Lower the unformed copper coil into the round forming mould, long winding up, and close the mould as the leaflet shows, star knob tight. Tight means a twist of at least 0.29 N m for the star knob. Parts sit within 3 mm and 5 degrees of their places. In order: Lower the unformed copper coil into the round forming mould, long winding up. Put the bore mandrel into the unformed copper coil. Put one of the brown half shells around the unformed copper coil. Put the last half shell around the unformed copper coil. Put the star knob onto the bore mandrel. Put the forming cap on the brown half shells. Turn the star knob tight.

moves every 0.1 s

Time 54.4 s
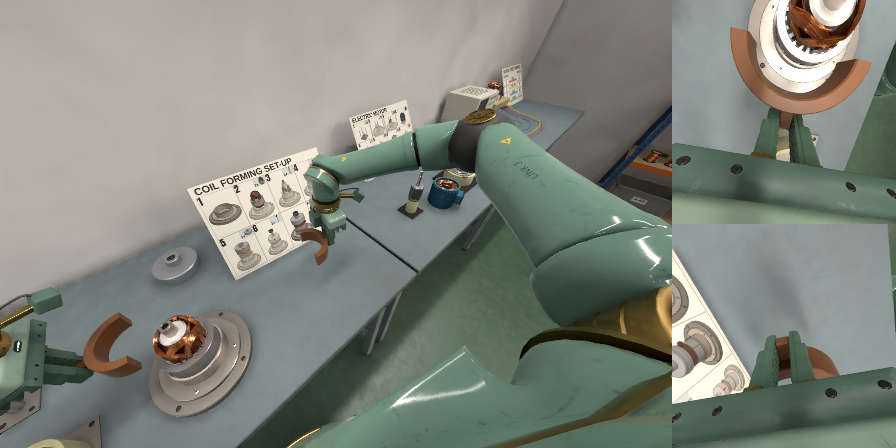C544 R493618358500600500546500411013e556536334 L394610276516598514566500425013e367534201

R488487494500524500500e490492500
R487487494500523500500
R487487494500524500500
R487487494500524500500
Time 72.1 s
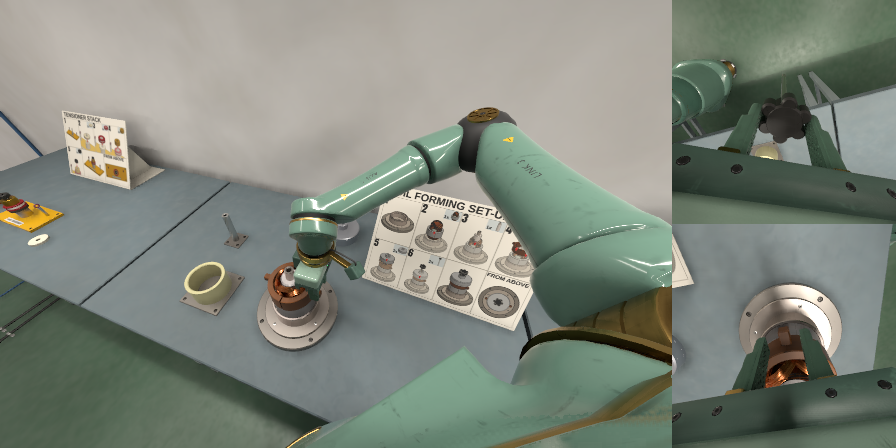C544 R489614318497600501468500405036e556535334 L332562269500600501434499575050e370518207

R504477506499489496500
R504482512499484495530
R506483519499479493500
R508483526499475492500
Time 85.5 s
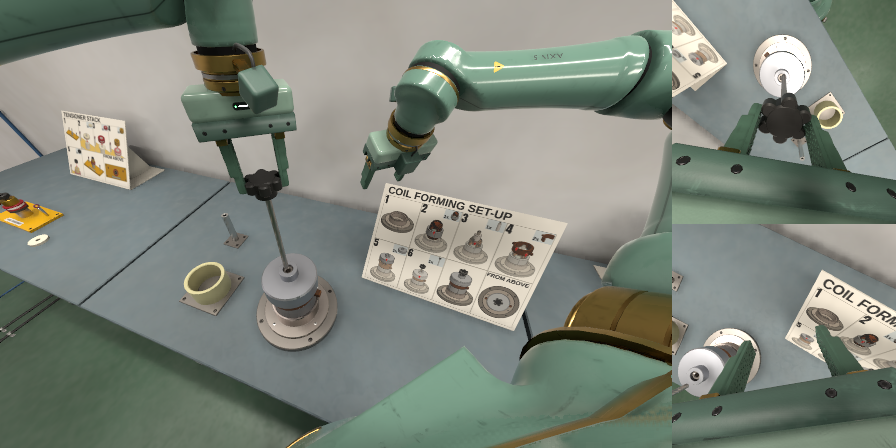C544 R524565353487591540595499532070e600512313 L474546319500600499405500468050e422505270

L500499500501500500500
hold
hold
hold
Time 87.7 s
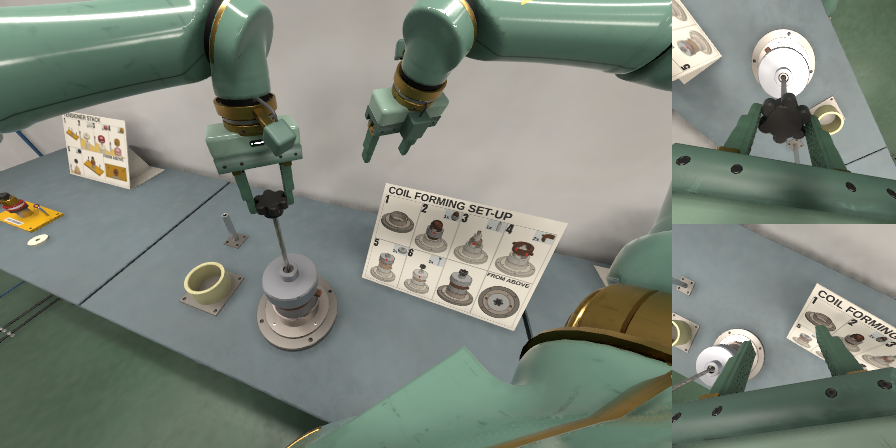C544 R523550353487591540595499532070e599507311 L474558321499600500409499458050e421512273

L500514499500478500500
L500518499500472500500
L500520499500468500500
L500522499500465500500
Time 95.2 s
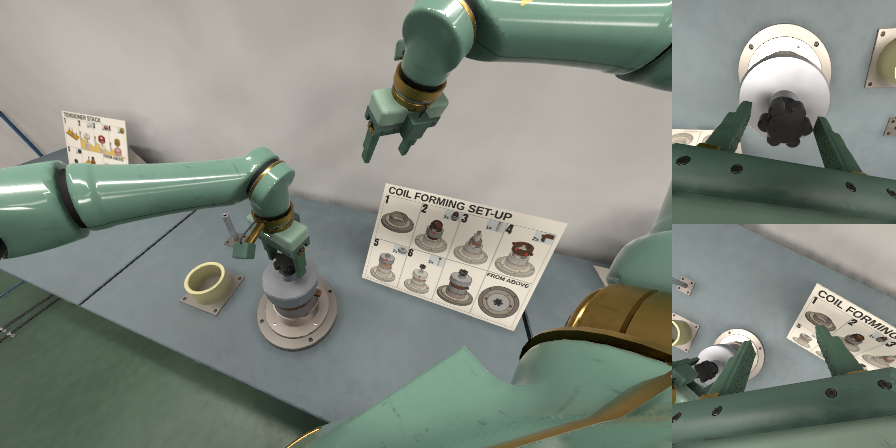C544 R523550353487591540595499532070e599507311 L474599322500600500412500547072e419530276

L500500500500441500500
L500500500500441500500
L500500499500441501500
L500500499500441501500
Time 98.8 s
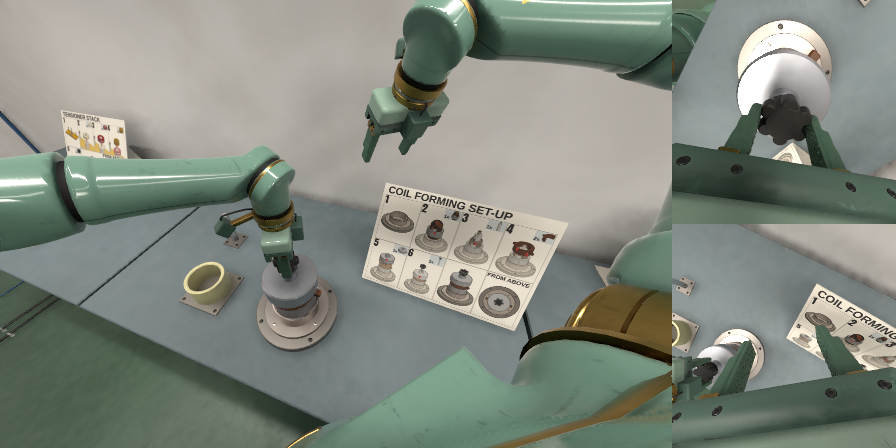C544 R523550353487591540595499532070e599507311 L474599322500600500496500600050e420527276

L498499497500556501500
L498499497501556500500
L499499497501555500500
L499499498501555500500
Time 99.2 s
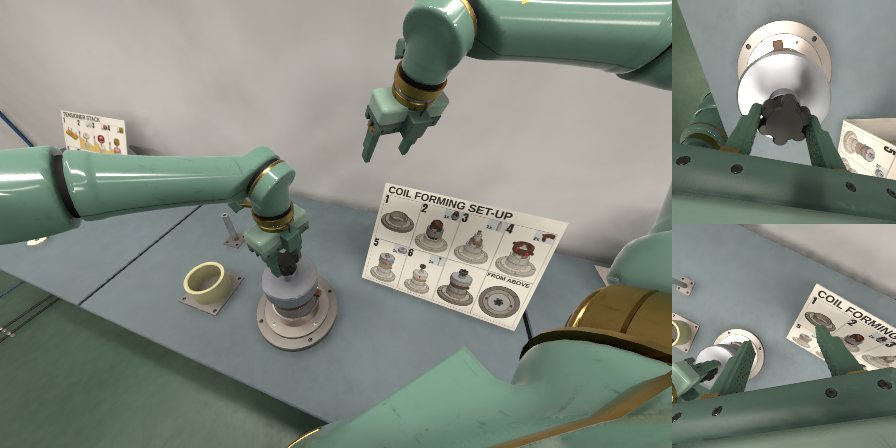C544 R523550353487591540595499532070e599507311 L474599322500600500569500572050e420525276

L499499498501556500500
L499499498501556500500
L499499499500552500500
L500499499500534500500
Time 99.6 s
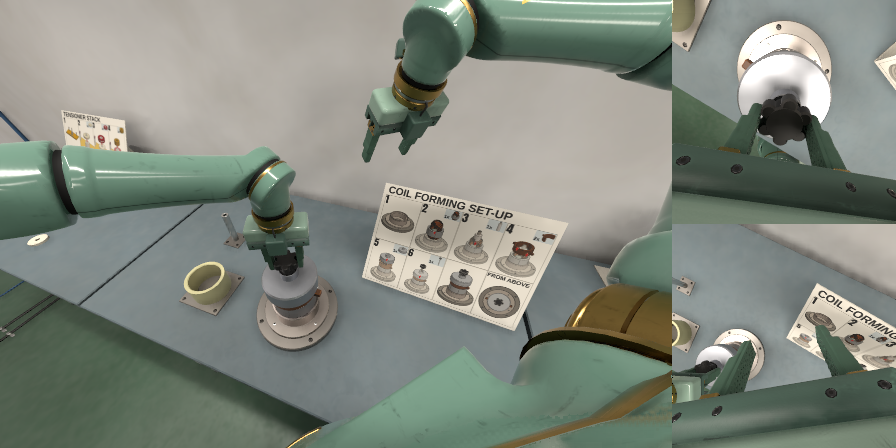C544 R523550353487591540595499532070e599507311 L474599322500600500600500505050e421523276

hold
hold
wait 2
L500499499500501500523
L500499499500498500500
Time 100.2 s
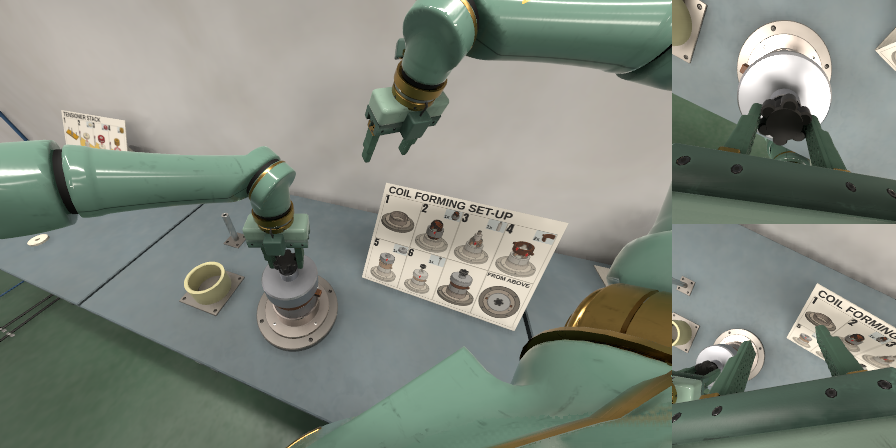C544 R524550353487591540595499532070e599507311 L474599322500600500600500499062e421523276

L500499499500477500500
L500500499500454500500
L500500500500443500500
L500500500500441500500e497506501
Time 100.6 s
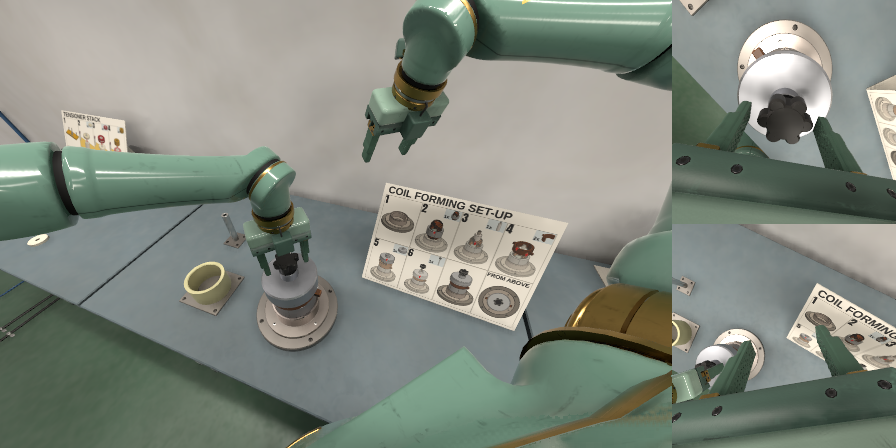C544 R524550353487591540595499532070e599507311 L474599322500600500586501552073e421524276

L500500499500441500500
L500500499500441500500
L500499500500441500500
L500499500500441500500
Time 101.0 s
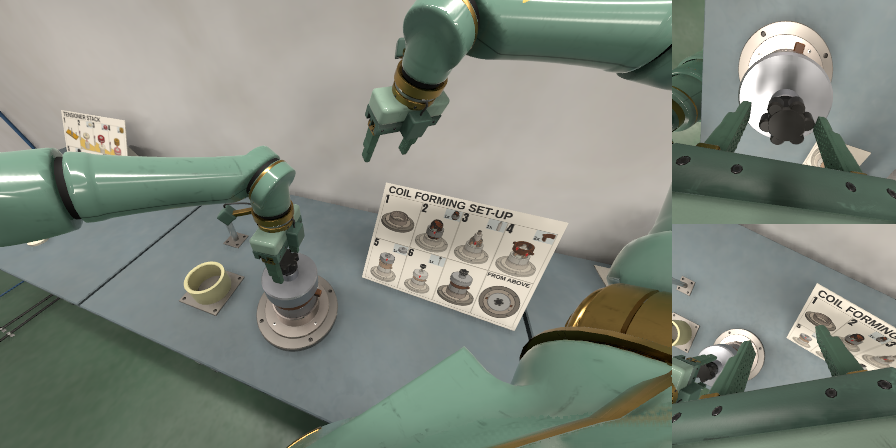C544 R524550353487591540595499532070e599507311 L474599322500600499515501599073e420526276

L500500499501441500500
L500500499501441500500
L500500499500441500500
L500500500500442500500e497510500
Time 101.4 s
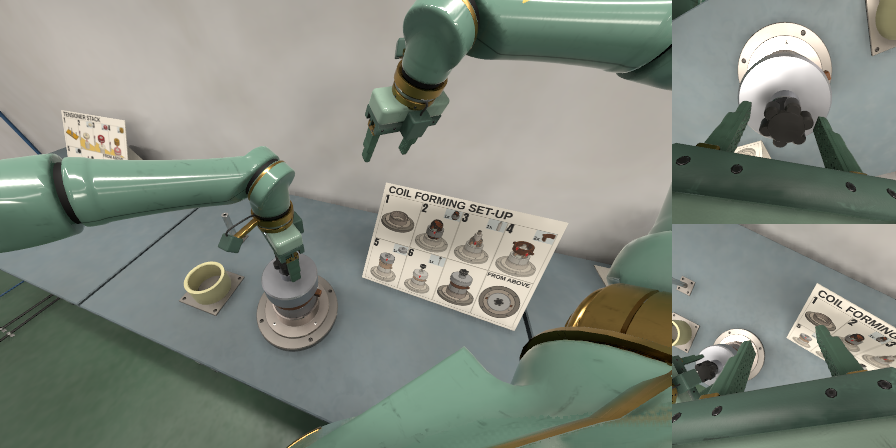C544 R524550353487591540595499532070e599507311 L474599321500600500434500575073e419528276

L500500500500441500500
L500499500500441500500
L500500499500441500500
L500500499500441500500
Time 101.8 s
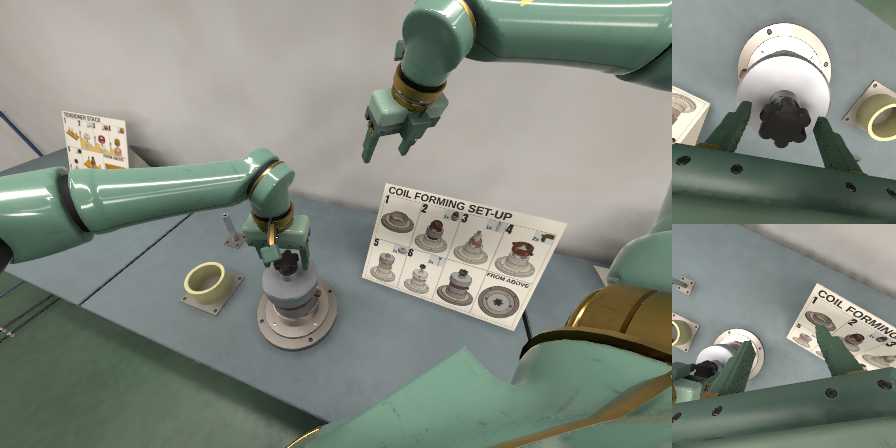C544 R523550353487591540595499532070e599507311 L474599322500600500400500498073e418532276

L500500499500441500500
L500499500500441500500
L500500499500441500500
L500500499500441500500
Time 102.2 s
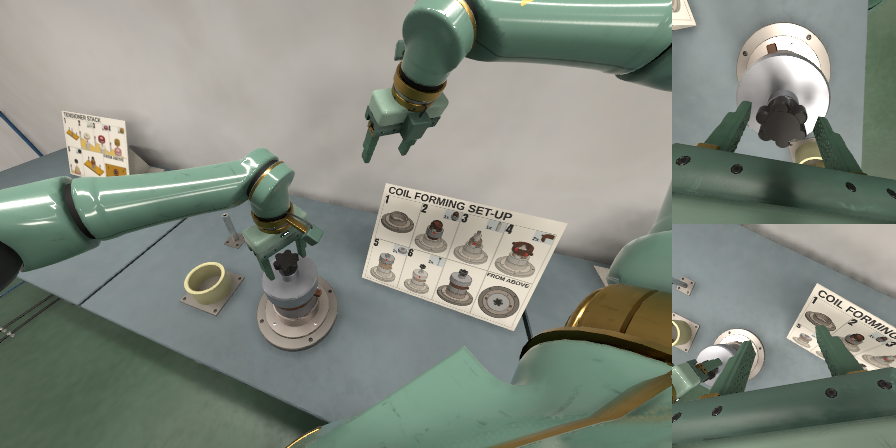C544 R523550353487591540595499532070e599507311 L474599322500600500438500422073e417536276

L500500499500442500500
L500500499499442500500
L500500500499441500500
L500500500500445500500
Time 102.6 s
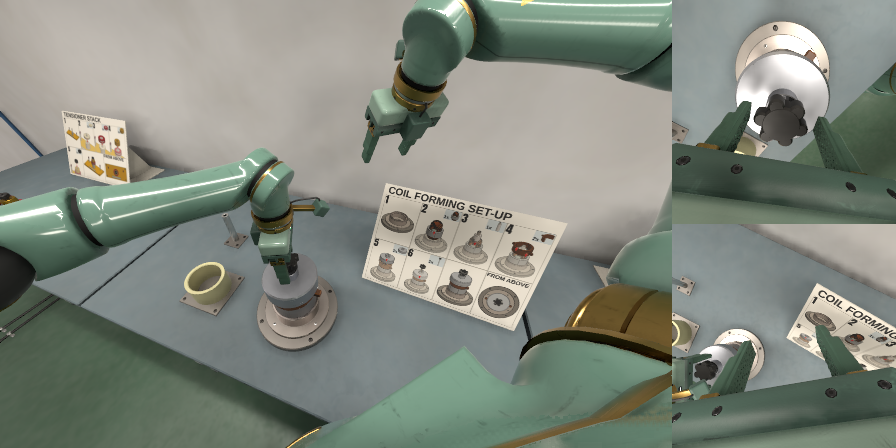C544 R523550353487591540595499532070e599507311 L474600322500600500519500402073e417540276

L500499500500464500500
L500500499500486500472
L500499499500497500500
hold
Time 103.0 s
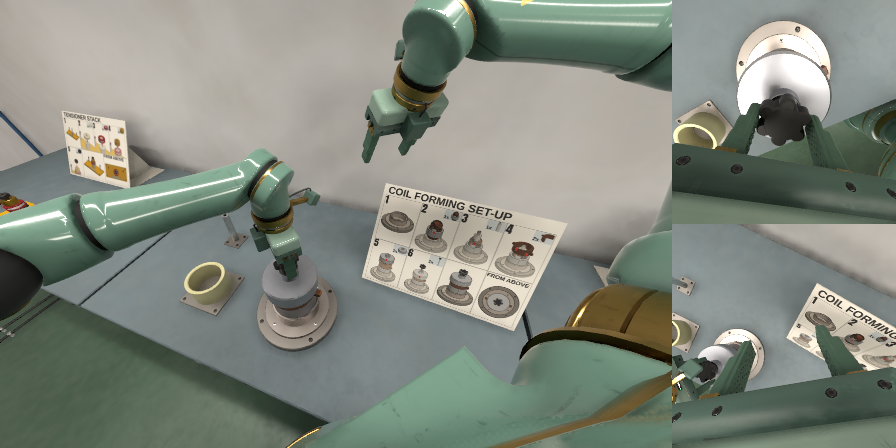C544 R523550353487591540595499532070e599507311 L473599322500600500550500414050e417541276

hold
L502499498500505500500
L502499498500523500495
L502499498500544500500
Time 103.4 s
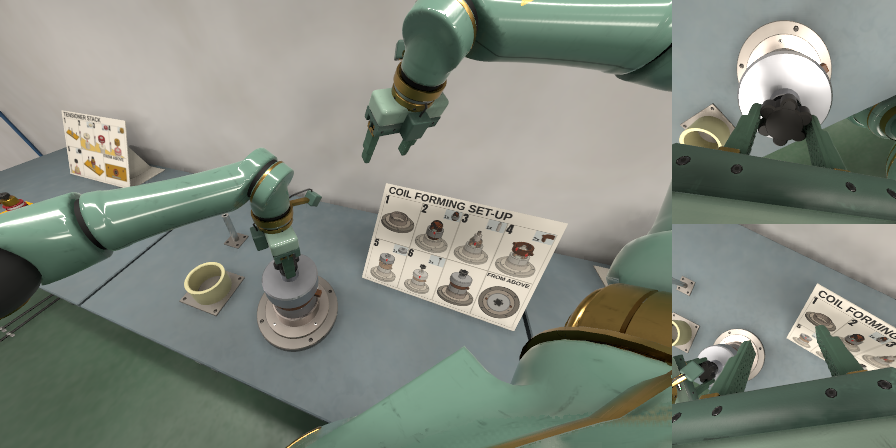C544 R523550353487591540595499532070e599507311 L473600322500600500538500408050e417541276

L502499498500554500500
L502499497500556500500
L502499497500556500500
L502499496500556500500e502493501
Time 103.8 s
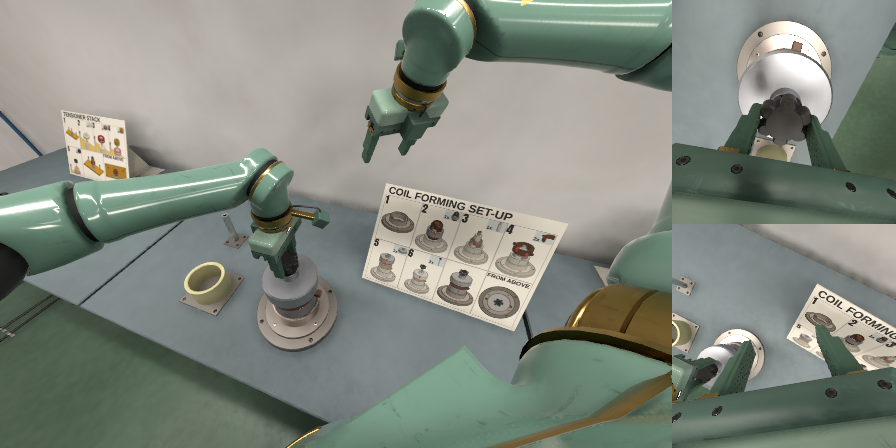C544 R523550353487591540595499532070e599507311 L473600322500600500462500408050e417536276

L502499496500556500500e501494500
L502499496500556500500e501494500
L502499495500556500500
L502499495500557500500
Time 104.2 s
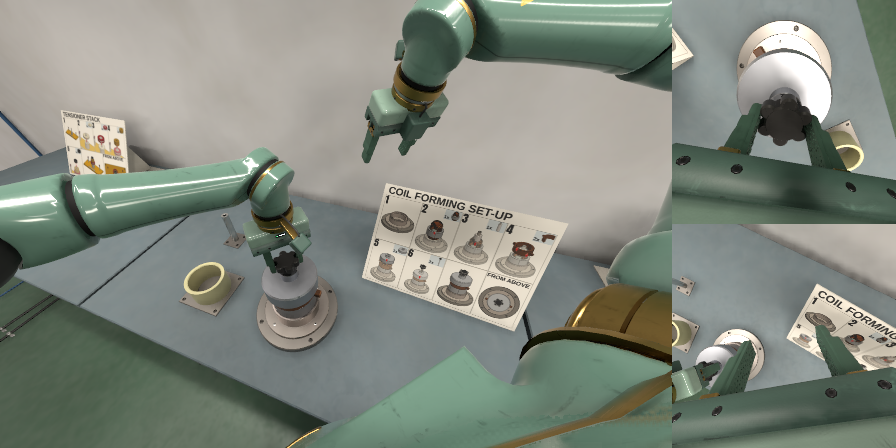C544 R523550353487591540595499532070e599507311 L473600322500600500407500464050e418534276

L501499495500556500500
L501499495500556500500
L500499495500556500500
L500499495500556500500
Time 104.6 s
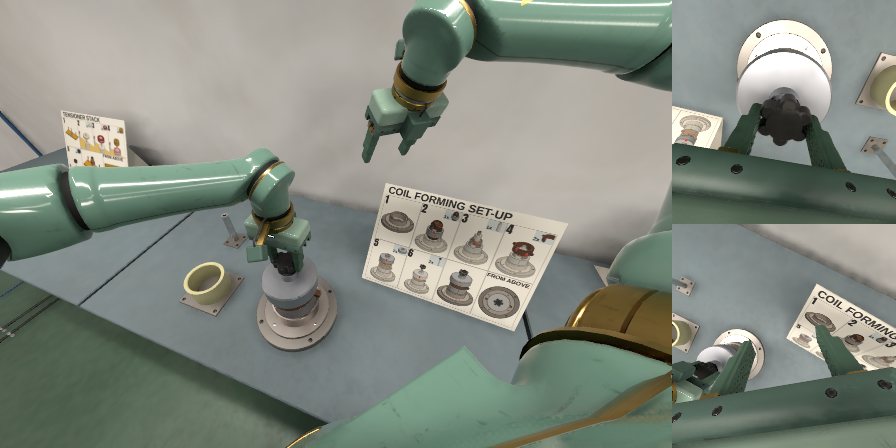C544 R523550353487591540595499532070e599507311 L474600322500600501410500543050e419530276

L500499495500556501500
L499499495500556501500
L499499495500556501500
L499499496500556501500
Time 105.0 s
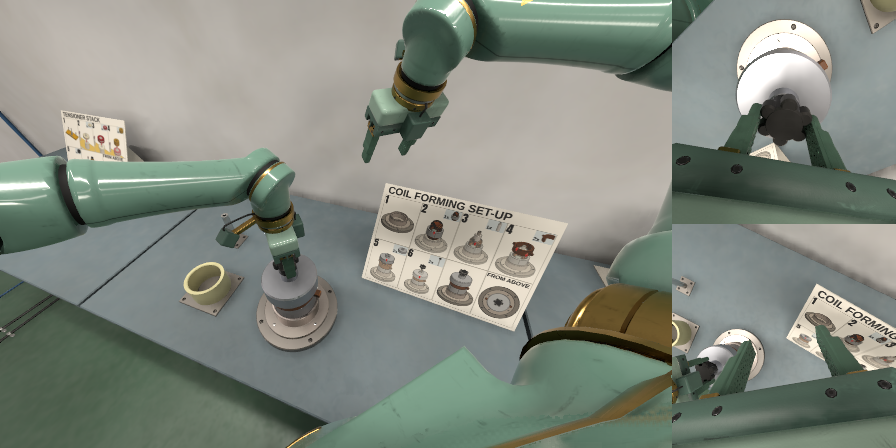C544 R523550353487591540595499532070e599507311 L474600322500600500470500595050e419528276

L498498496500556501500
L498498497500556501500
L498498497500555500500
L498498497500556500500
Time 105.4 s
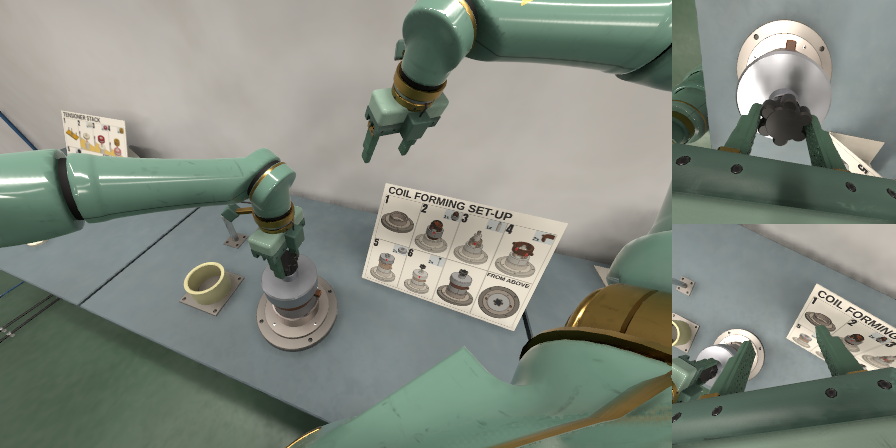C544 R523550353487591540595499532070e599507311 L474600322500600500548500588050e420526276

L498498498500556500500
L499498498501556500500
L499498498501555500500
L499498499500552500500
